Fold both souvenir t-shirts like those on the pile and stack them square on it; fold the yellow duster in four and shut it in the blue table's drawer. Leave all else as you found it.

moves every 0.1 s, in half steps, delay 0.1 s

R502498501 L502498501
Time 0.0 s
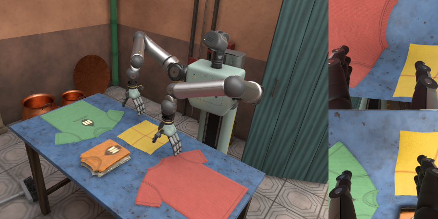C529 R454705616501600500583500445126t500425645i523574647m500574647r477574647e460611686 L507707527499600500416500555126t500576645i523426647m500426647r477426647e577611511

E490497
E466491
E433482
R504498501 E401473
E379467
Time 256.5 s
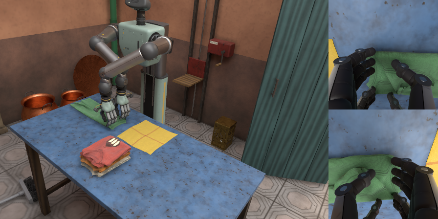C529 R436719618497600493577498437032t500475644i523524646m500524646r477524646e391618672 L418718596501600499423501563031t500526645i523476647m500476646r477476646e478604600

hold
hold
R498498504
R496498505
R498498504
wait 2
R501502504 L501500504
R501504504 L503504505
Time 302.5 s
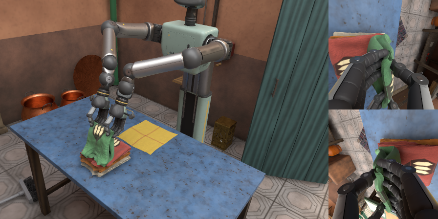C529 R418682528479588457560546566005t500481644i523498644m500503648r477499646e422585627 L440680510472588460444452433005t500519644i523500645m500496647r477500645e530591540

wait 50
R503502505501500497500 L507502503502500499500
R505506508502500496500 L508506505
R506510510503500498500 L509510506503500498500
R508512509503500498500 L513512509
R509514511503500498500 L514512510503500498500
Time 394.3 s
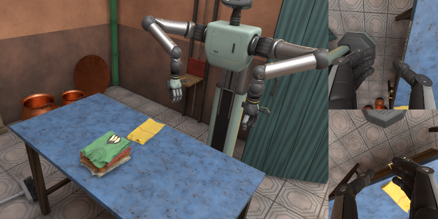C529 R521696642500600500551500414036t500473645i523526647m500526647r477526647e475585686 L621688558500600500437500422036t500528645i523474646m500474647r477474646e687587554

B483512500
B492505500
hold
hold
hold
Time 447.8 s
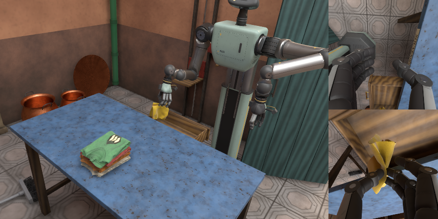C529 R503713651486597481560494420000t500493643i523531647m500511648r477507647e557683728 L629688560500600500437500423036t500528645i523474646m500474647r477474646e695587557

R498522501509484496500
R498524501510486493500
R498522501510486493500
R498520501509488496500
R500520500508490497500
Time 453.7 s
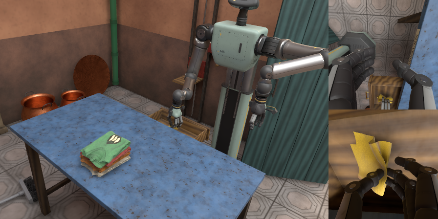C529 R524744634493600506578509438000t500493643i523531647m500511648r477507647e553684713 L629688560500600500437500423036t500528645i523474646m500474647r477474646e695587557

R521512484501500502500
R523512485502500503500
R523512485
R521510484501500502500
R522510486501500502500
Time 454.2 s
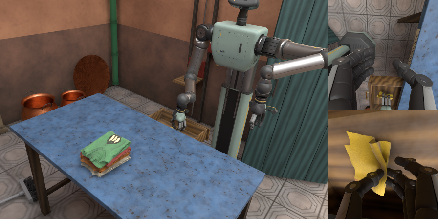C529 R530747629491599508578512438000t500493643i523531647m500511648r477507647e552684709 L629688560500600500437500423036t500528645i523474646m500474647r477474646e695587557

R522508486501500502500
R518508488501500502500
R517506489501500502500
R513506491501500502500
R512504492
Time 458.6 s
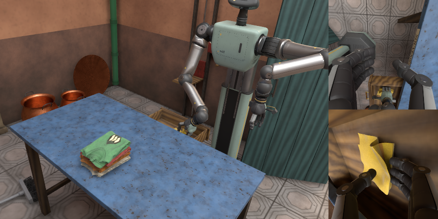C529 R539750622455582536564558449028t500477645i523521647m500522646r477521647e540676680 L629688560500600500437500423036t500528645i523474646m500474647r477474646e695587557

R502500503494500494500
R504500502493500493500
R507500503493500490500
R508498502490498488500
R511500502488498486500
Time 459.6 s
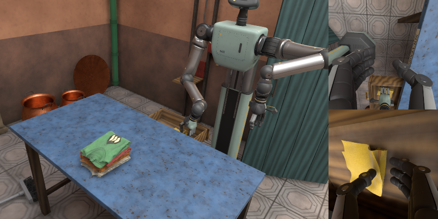C529 R545751622476595520574531441028t500477645i523521647m500522646r477521647e544681694 L629688560500600500437500423036t500528645i523474646m500474647r477474646e695587557

R519498500486500485500
R519500500488498486500
R518500498487498484500
R516498499487500484500
R512498500488500486500
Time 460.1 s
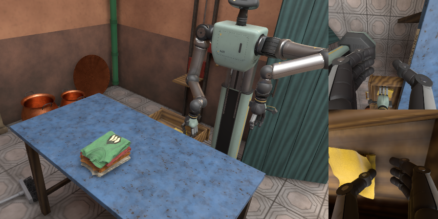C529 R550751621492599507578511438028t500477645i523521647m500522646r477521647e555684702 L629688560500600500437500423036t500528645i523474646m500474647r477474646e695587557

R507494500491500489500
R503484501493500493500
R499476503494500494500
R501468502495500496500
R501464502495500496500
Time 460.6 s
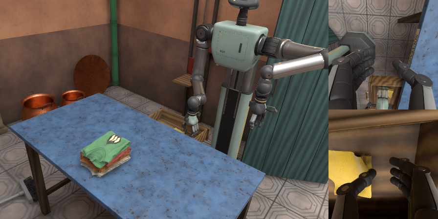C529 R552747620500600500578499438028t500477645i523521647m500522646r477521647e564685706 L629688560500600500437500423036t500528645i523474646m500474647r477474646e695587557

R499464503497500495500
R499464503498500497500
R498466501498500497500e481498496
R498468501498500497500
R498470501
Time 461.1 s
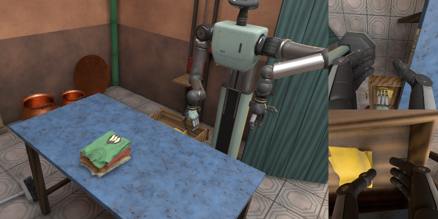C529 R552738620504600496578495438028t500477645i523521647m500522646r477521647e561685707 L629688560500600500437500423036t500528645i523474646m500474647r477474646e695587557

R499470503499500498500
R498472501
R497478502499500498500
R498488504
R499494503
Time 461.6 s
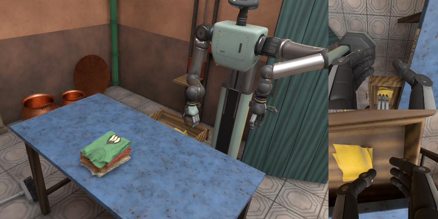C529 R551731620505600496578493438028t500477645i523521647m500522646r477521647e556685707 L629688560500600500437500423036t500528645i523474646m500474647r477474646e695587557

hold
hold
R492504505500504500500
R485506510500508500500
R482508512501510502500
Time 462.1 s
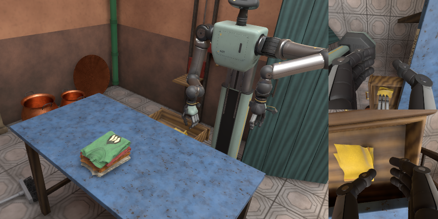C529 R550731620505600496577493436028t500477645i523521647m500522646r477521647e556685707 L629688560500600500437500423036t500528645i523474646m500474647r477474646e695587557

R479510511501512502500
R476512511501514502500
R475512514502516503500
R474514515502516503500
R473516513502516503500
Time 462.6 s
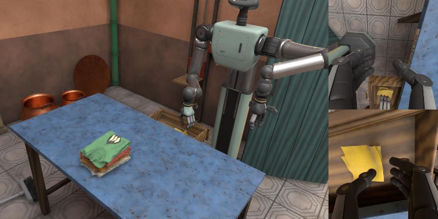C529 R544735623502600497568496427028t500477645i523521647m500522646r477521647e556685709 L629688560500600500437500423036t500528645i523474646m500474647r477474646e695587557

R473518513504518502500
R471518514504518502500
R472520516502518503500
R472524516502518503500
R474526515503518501500
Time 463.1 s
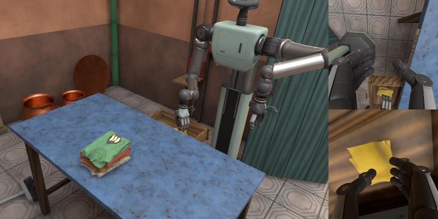C529 R536741627500600500555501416028t500477645i523521647m500522646r477521647e555685709 L629688560500600500437500423036t500528645i523474646m500474647r477474646e695587557

R474526515503518501500
R477526515502518503500
R480524513502516503500
R487522509503514501500
R493520504503512501500
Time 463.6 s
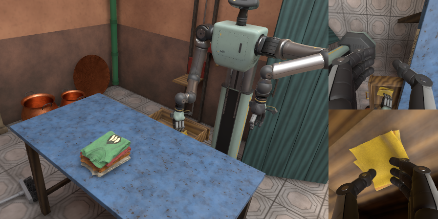C529 R530748630499600504540504409028t500477645i523521647m500522646r477521647e558685708 L629688560500600500437500423036t500528645i523474646m500474647r477474646e695587557

R497518502501508502500
R498514501
R499512503500502500500
R499510503
R499508503
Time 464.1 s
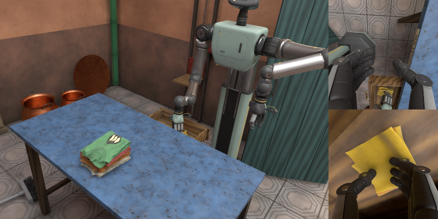C529 R530753630498600505535505407028t500477645i523521647m500522646r477521647e561685706 L629688560500600500437500423036t500528645i523474646m500474647r477474646e695587557

R499506503
R501504502500502500500
hold
hold
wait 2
R498500501497500499500
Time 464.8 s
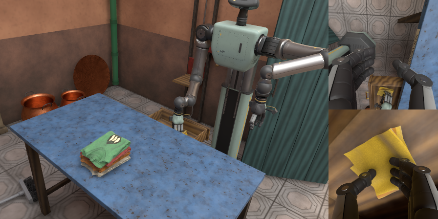C529 R530754630498600505535505406028t500477645i523521647m500522646r477521647e562685705 L629688560500600500437500423036t500528645i523474646m500474647r477474646e695587557

R498504504
R499502503497500499500
R499500503
hold
hold
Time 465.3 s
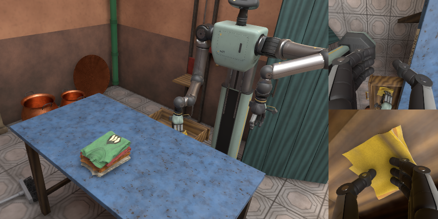C529 R530755630499600503534503406028t500477645i523521647m500522646r477521647e564685705 L629688560500600500437500423036t500528645i523474646m500474647r477474646e695587557

R501500502
R501502502
hold
hold
R497500502500494500500
R495500503500488500500
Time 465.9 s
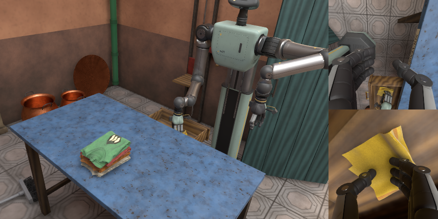C529 R530755630499600503534503406028t500477645i523521647m500522646r477521647e565685705 L629688560500600500437500423036t500528645i523474646m500474647r477474646e695587557

R496500505500484500500
R494500506500482500500i500500499
R493500504500480500500
R493500504501478502500
R493500504501478502500
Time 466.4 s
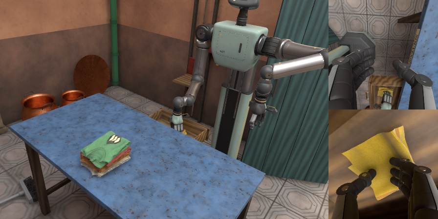C529 R529755631499600503548503412028t500477645i523521646m500522646r477521647e565686706 L629688560500600500437500423036t500528645i523474646m500474647r477474646e695587557

R492500505500476500500
R492498505500474500500m500499500
R492498505500474500500i500500501
R492500505498474501500
R492500505498472501500
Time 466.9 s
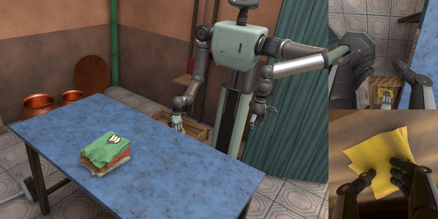C529 R526755632498600503567503426027t500477645i523521646m500521646r477521647e565686708 L629688560500600500437500423036t500528645i523474646m500474647r477474646e695587557

R493498507501472502500
R493500507501474502500i500499500
R492500505500474500500
R493500504500474500500
R493500504501476502500
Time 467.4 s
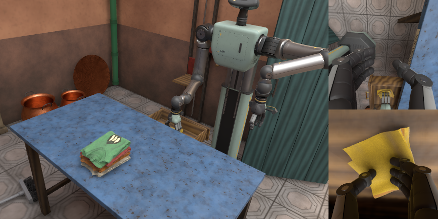C529 R524755633497600502584503446027t500477645i523522647m500521646r477521647e565686710 L629688560500600500437500423036t500528645i523474646m500474647r477474646e695587557

R493498504501478502500i500499500
R493500504500480500500
R493500504500482500500
R495500503500484500500
R496500505500488500500
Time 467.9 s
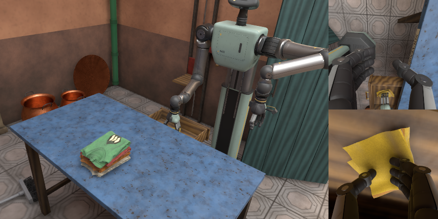C529 R523755633497600501593503464027t500477645i523521647m500521646r477521647e565686711 L629688560500600500437500423036t500528645i523474646m500474647r477474646e695587557

R498500504500494500500
hold
hold
hold
R501494502t500499500i500501499m500502500r500502500
R501490502t500495500i500505499m500506500r500505500
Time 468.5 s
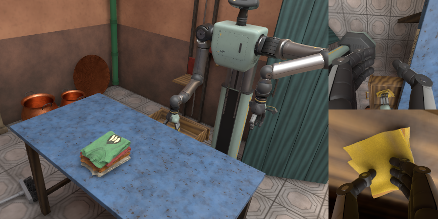C529 R522755634497600501595503469027t500477645i523521647m500521646r477521647e565686711 L629688560500600500437500423036t500528645i523474646m500474647r477474646e695587557

R501488502498502501500i500506500r500505500
R501486502
R502484499500502500500
R502484499500504500500
R503484498500506500500
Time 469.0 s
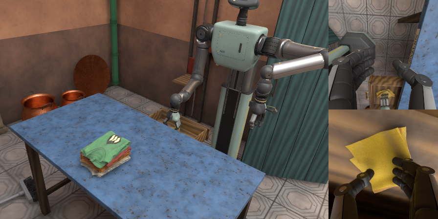C529 R522751633496600501595504468037t500472645i523526646m500526646r477526647e564686712 L629688560500600500437500423036t500528645i523474646m500474647r477474646e695587557

R505484497500508500500
R507482493500512500500
R513480487500518500500
R517480482500520500500e477498484
R520484480500520500500e475498480
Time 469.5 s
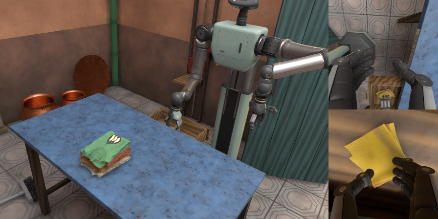C529 R525747630496600502590504457037t500472645i523527646m500527646r477526647e561685712 L629688560500600500437500423036t500528645i523474646m500474647r477474646e695587557

R518490481500520500500
R518494481500520500500
R515498483500520500500
R515500483499520498500
R513500484497518499500
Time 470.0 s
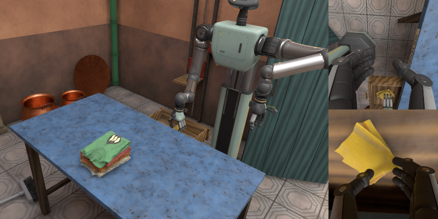C529 R529745625496600504580505440037t500472645i523527646m500527646r477526647e556685707 L629688560500600500437500423036t500528645i523474646m500474647r477474646e695587557

R513502487498516501500
R512504490500514500500
R511504491499512498500
R509504492499512498500
R506504494500510500500
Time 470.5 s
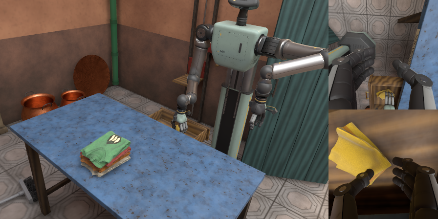C529 R533746621497600503571505430037t500472645i523527646m500527646r477526647e557685703 L629688560500600500437500423036t500528645i523474646m500474647r477474646e695587557

R503502498
hold
R501498502
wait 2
R498504501
R498508501
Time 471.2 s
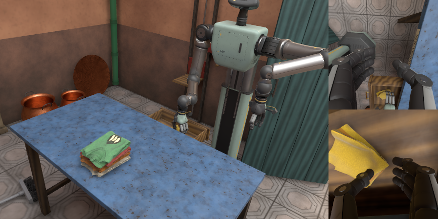C529 R534747620496600504569505427037t500472645i523527646m500527646r477526647e557685702 L629688560500600500437500423036t500528645i523474646m500474647r477474646e695587557

R499510503
R499512503
R498516501
R498516501
R500516500
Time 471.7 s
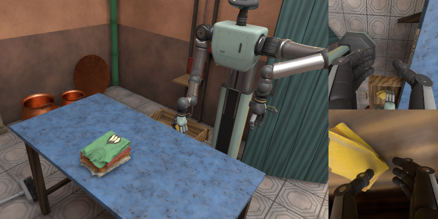C529 R533750620497600504569505427037t500472645i523527646m500527646r477526647e559685701 L629688560500600500437500423036t500528645i523474646m500474647r477474646e695587557

R499516503
R499514503
R499512503
R499510503
R498508501
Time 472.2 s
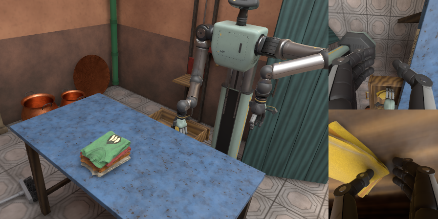C529 R533755620497600504569505427037t500472645i523527646m500527646r477526647e562685700 L629688560500600500437500423036t500528645i523474646m500474647r477474646e695587557

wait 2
R499500503
hold
Rt500502500i500499500m500499500r500498500
R498500504t500505500i500496500m500495500r500494500
Rt500505500
R496500505t500505500i500496500m500495500r500494500
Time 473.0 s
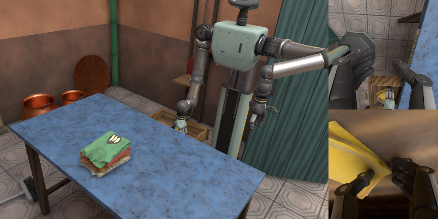C529 R533756620497600504569505427033t500474645i523525646m500524646r477523647e562685699 L629688560500600500437500423036t500528645i523474646m500474647r477474646e695587557

R496500508t500505500i500496500m500495500r500494500
R496500508t500505500i500496500m500495500r500494500
R496500508t500505500i500496501m500495500r500494500
R496500508t500505500i500496501m500495500r500494500
R494500506t500505500i500496500m500495500r500494500
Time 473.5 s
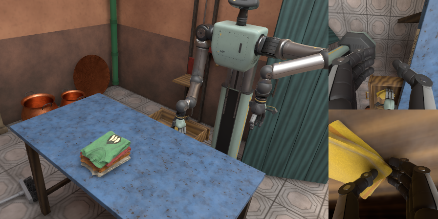C529 R532756621497600504569505427019t500481645i523519647m500517647r477514647e562685700 L629688560500600500437500423036t500528645i523474646m500474647r477474646e695587557

R494500506t500505500i500494500m500495500
R497500507t500505500i500494500m500495500
R497500507t500505500i500495500m500495500
Rt500503499i500499499m500498499r500497499
R498500504t500508497i500496498m500495498r500494498
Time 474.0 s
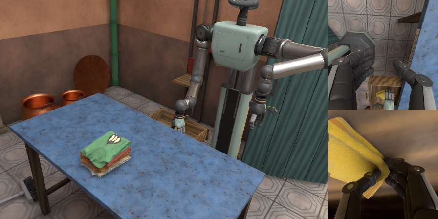C529 R531756622497600504569505427008t500487645i523512647m500512647r477509647e562685701 L629688560500600500437500423036t500528645i523474646m500474647r477474646e695587557

Rt500513494i500494497m500492497r500491497
hold
Rt500508496i500496499r500496499
Rt500506498i500498500m500494498
Rt500504498i500500501r500499500
Rt500503499m500495498r500501500
Rt500502499
Rt500507498i500505501m500491497r500504500
Rt500510496i500505500r500504500
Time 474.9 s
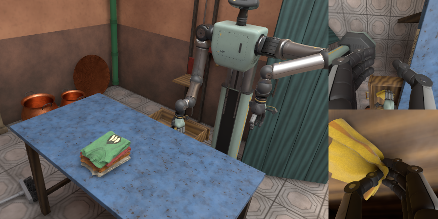C529 R531756622497600504569505427001t500492643i523508645m500511647r477503645e562685701 L629688560500600500437500423036t500528645i523474646m500474647r477474646e695587557

Rt500510495
Ri500505500r500504500
Ri500506501r500505500
Rt500508496i500506501m500491497r500505501
Ri500506501r500506501
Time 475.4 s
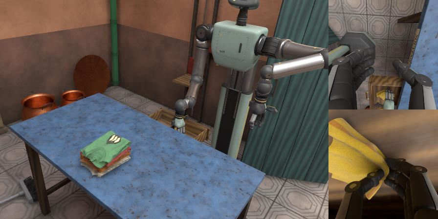C529 R531756622497600504569505427000t500494643i523515646m500512647r477508645e562685701 L629688560500600500437500423036t500528645i523474646m500474647r477474646e695587557

Rr500506501
Rr500506501
Ri500503500r500506501
Ri500503500r500506501
Ri500504500
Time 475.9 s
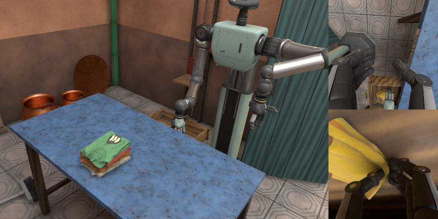C529 R531756622497600504569505427000t500494643i523520647m500512647r477517646e562685701 L629688560500600500437500423036t500528645i523474646m500474647r477474646e695587557

hold
Ri500502501r500501500
R501496502i500499501
R499492503i500497501
R499490503i500497500
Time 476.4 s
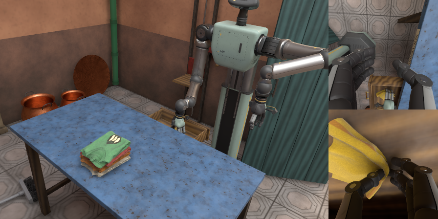C529 R531755622497600504569505427000t500494643i523523647m500512647r477521647e562685701 L629688560500600500437500423036t500528645i523474646m500474647r477474646e695587557

R499486503
R498484504497500499500i500500499
R498482504
R498480504499500498500
R497476502
